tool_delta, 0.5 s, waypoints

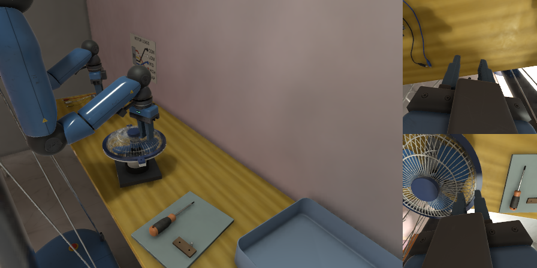R -175 492 831, 5 100 5, 86 -1 -51, 20. L -474 500 1222, 5 100 6, 25 5 -97, 37. Base. Camera 718, 3 50 87, 100 -5 0

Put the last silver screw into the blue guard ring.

R410650558502492482500 L500500500 B500500500
